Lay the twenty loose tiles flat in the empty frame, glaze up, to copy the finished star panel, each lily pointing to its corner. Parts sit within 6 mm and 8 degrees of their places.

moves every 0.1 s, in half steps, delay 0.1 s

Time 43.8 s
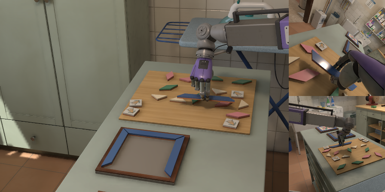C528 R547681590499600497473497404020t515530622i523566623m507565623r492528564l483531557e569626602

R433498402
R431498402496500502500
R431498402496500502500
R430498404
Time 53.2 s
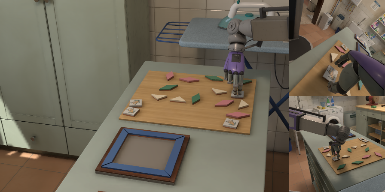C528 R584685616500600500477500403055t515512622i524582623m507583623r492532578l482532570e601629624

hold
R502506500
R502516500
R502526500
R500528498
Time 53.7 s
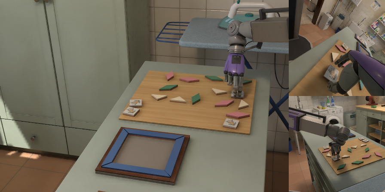C528 R584688616500600500477500403055t515512622i524582623m507583623r492532578l482532570e601631624

R500520498
hold
R502500500
Rt500504500i500499500m500496500
Rt500508500i500496500m500494500
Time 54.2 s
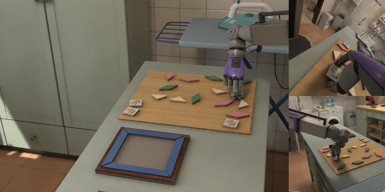C528 R584691616500600500477500403055t515512622i524582623m507582623r492532578l482532570e601633624

Rt500511500i500492500
Ri500491500m500494500
Rt500497500i500504500m500498500
Rt501502499i500504500m500496499r500499498l501500499
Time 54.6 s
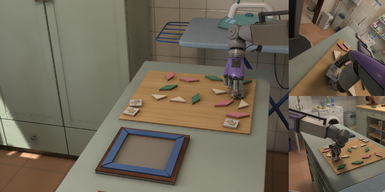C528 R584691616500600500477500403044t515518623i524577623m507577624r492532578l482532570e601633624

R500500500500500500500t501506498i500501500m499495498r500499496l501499496
R500500500l502499496
Rt500508499i500496500m500494499r500499496l502499496
R500496500r500499496l502500496
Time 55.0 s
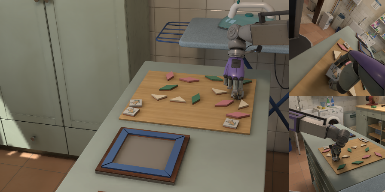C528 R584691616500600500477500403044t516518622i524579623m506576623r492531575l483531567e601634624

R500486500r500499496l501499496
R500474498t499510498i499495499m500490498r500499496l501499496
R493466487r500499496l500499496
R483466474r500499496
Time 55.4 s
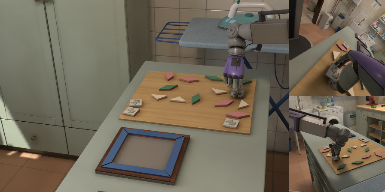C528 R584688616500600500477500403043t515518622i524577623m507575623r492530571l484530562e601630624

R465470454498502502500i500497500r500499496l500500498
R449474434i500498500r500499496l501501498
R437484418496502502500
R432492408496500502500r500500496l500501499
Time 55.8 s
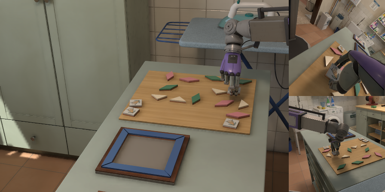C528 R576682605500600499476499403043t515518622i524576623m507575623r492528567l484530558e594626614

R428498403494500501500
R428498405494502501500
R426498405
R426500403496502504500
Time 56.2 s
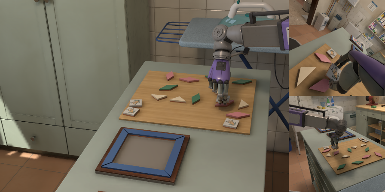C528 R562682587500600496476496403043t515518622i523576623m507575623r492528565l483531557e582626599

R426500403494502503500
R426500403
R426498405494502503500
R426498403
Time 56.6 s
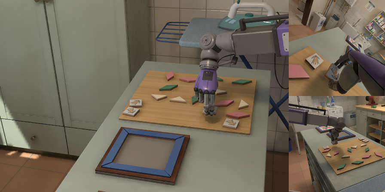C528 R548682567499600494475494403043t515518622i523576623m507575623r492528565l483531557e571627584

R428498405494502503500
R428498405
R428500405496502504500
R426500403494502503500
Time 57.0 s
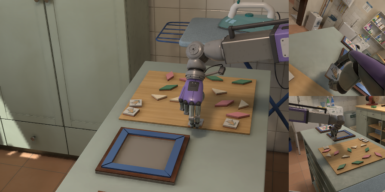C528 R533682548498600491474491404043t515518622i523576623m507575623r492528565l483531557e559628569

R426498403
R426498405494502503500
R426498405
R428500405494502503500
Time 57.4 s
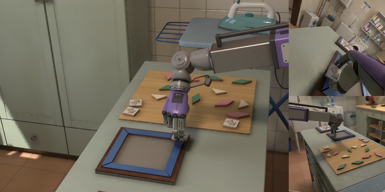C528 R519682529497599488474488404043t515518622i523576623m507575623r492528565l483531557e546629554

R435508414
R444516427
R458518445496500502500
R472514463
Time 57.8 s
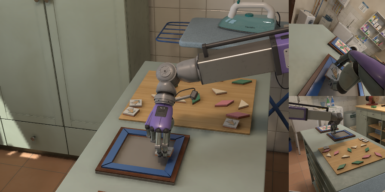C528 R507684512497599486473486405043t515518622i523576623m507575623r492528565l483531557e535633543

R486506482
hold
hold
R502498502500502502500
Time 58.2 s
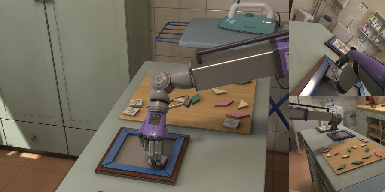C528 R504686509497599485473484405043t515518622i523576623m507575623r492528565l483531557e533634541

hold
hold
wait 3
R504496502
hold
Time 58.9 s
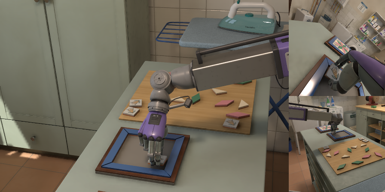C528 R504686509496599485473484405043t515518622i523576623m507575623r492528565l483531557e534634541

hold
hold
R504500500500496504500
R504504500501494508500
R504512500501496508500
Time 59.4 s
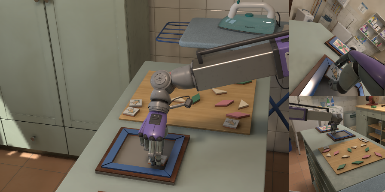C528 R504686509494599485475484405043t515518622i523576623m507575623r492528565l483531557e535634541

R504516500
R504512498
R506504499500498500500
hold
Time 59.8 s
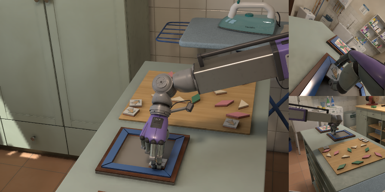C528 R504689508492599485476483404043t515518622i523576623m507575623r492528565l483531557e535637541

R504498500t500508499i500498500m500494499
Rt500503500i500499500m500498500r500500499
R502496500t500499500i500501500m500501500r500500501
Rr499500500
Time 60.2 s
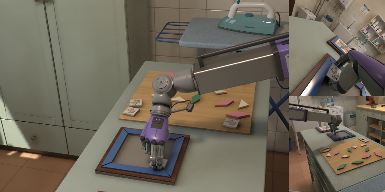C528 R504689508492599485476484404044t515517622i524577623m507576624r492528565l483531557e535637540

Rt500499500i500501500m500501500r500500499
Ri500502500m500501500r500500499
Rt500497500i500503500m500503500
Rt500498500i500503500m500505500r500500503l500499504
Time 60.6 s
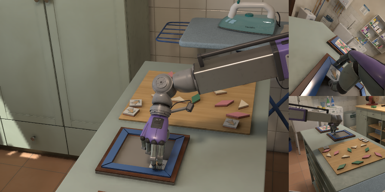C528 R504689508492599485477484404048t515515622i524579623m507577624r492528565l483531557e535637540

Rr499501506l500500504
Rm500502499l500501509
Ri500501500
Rr500502505l500501504
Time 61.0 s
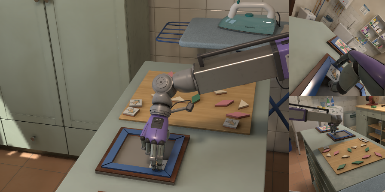C528 R504689508492599485477484404052t515514622i524580623m507581623r492529572l482531564e535637540

R502498498r500502504l500500502
R499498490r500501503l500501502
R499498488r500501503l500501505
R499498492
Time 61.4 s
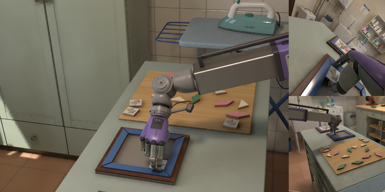C528 R504689507492599485477484404053t515513622i524581623m507581623r492531576l482532567e535637539

R502496500l500501502
R504496504l500500502
R503488506t501502499l500500501
R504476504
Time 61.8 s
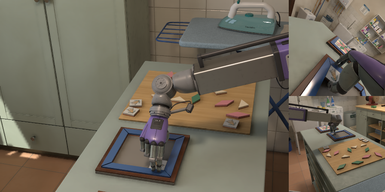C528 R504688507492599485477484404053t515513622i524581623m507581623r492532578l482532570e535636539

R509466507t500501500
R518464516500502500500
R535470530502504498500t500498500i500502500m500502500
R555482546504504498500t500498500
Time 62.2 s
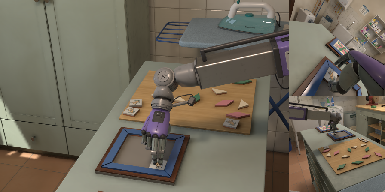C528 R507682510492599486475484404053t515514622i524581623m507581623r492532578l482532570e539631542

R576490561504506496500
R586496572504506496500
R592498577506506497500
R594498579506506497500
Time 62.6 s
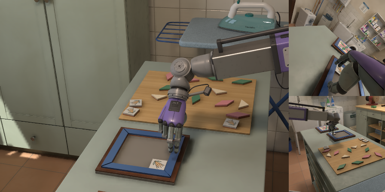C528 R523681523493599489471487405055t515512622i524583623m507583623r492532578l482532570e554628551

R596498579507506495500
R594498579507506495500
R594498579507506495500
R594498579507508495500
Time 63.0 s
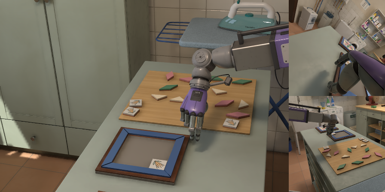C528 R541681539495600493467492406055t515512622i524583623m507583623r492532578l482532570e572626561

R594498579507508495500
R594500579507506495500
R588506574507506495500
R581516570507506495500
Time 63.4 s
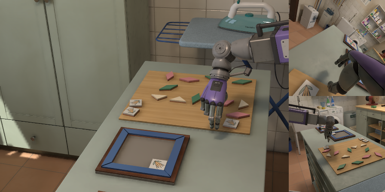C528 R559681555497600497461496408056t515512622i524583623m507583623r492532578l482532570e588625571

R564522556507504495500
R546520541
R527512525502502496500
R513504512
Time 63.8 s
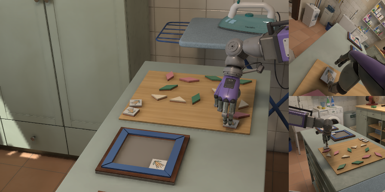C528 R568685563499600499459499409056t515512622i524583623m507583623r492532578l482532570e596627577

hold
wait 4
R500500500
hold
R500500498
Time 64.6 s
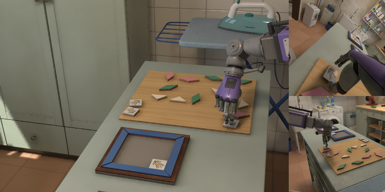C528 R569685564500600500459500409056t515512622i524583623m507583623r492532578l482532570e596627577

hold
R500500500
hold
R502504502
R502510500
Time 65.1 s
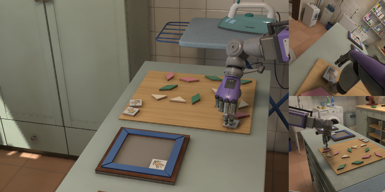C528 R569686563500600500459500409056t515512622i524583623m507583623r492532578l482532570e596628577

R502520500
R502528500
R502526502
hold
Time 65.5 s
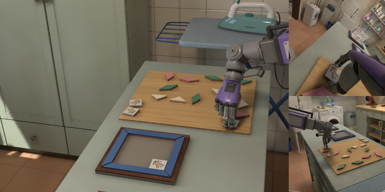C528 R569691564500600500459500409056t515512622i524583623m507583623r492532578l482532570e596632577

R500502500
Rt500501500i500498500m500498500
Rt500505500i500495500m500495500
Rt500508500i500491500m500492500
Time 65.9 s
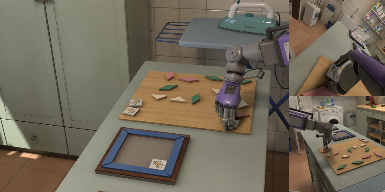C528 R569691563500600500459500409053t515513622i524581623m507581623r492532578l482532570e596632577

Rt500511500i500495500m500495500
Rt500508500i500495500m500495500
Rt500497500i500499500m499500500
Rt500501499i500496499m499497499r500499499l500500499
Rt500505499i499495500m499495499r500499496l501499496
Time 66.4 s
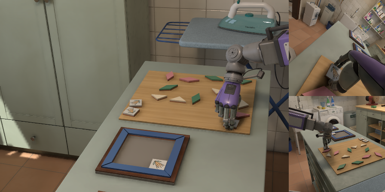C528 R569691563500600500459500409045t515516622i524576623m506576623r492532578l482532570e596632577

Rt501507499l502499496
Rt501509499i500495500r500499496l502500496
Rt501510498i500494499m500495499r500499496l502500496
Rr500499496l501499496
Rr500499496l501499496
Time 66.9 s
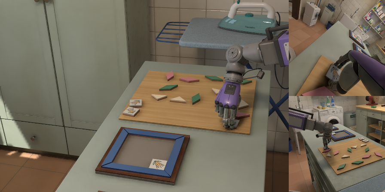C528 R569691563500600500459500409043t515517622i524574623m506574622r492530572l484531563e596632577

Rt500509499r500499496l500499496
R502492500r500499496
R502480500r500499496l500500497
R494468497502506500500t500511499r500499496
R485466492502512500500
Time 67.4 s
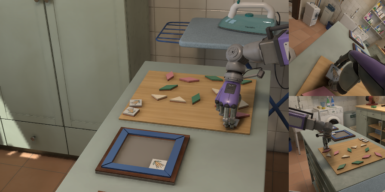C528 R569689564500600500459500409043t515516622i524574623m506574622r492529568l483530558e596629577

R466468484502524498500t501510498r500500496l500501499
R444472476502540498500
R423480465504552496500
R412490460506562497500
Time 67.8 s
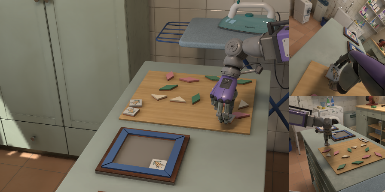C528 R561683560502600502442503419043t515516622i524574623m506574622r492528564l483531556e593624570

R404496457506566497500
R404498455504568496500
R402498455502568496500
R402498457502568496500
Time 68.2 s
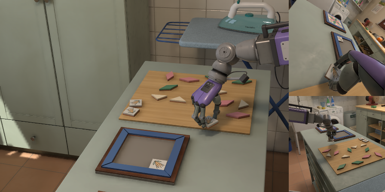C528 R542682551508600504413509452043t515516622i524574623m506574622r492528564l483531556e582623556

R400498457503568494500
R400498457503570494500
R406504457503566494500
R415514464500558496500
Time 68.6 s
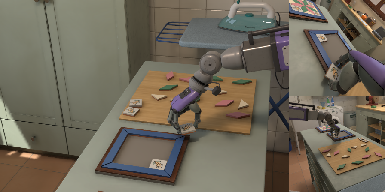C528 R523682542514599500401514496043t515516622i524574623m506574622r492528564l483531556e565623541

R431518470500546498500
R452516480500534498500
R475508489500520500500
R491502495500510500500
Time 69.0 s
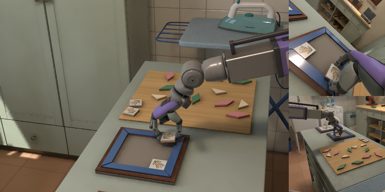C528 R511686537516599496405517525043t515516622i524574623m506574622r492528564l483531556e554626533

hold
R502498502
hold
hold
hold
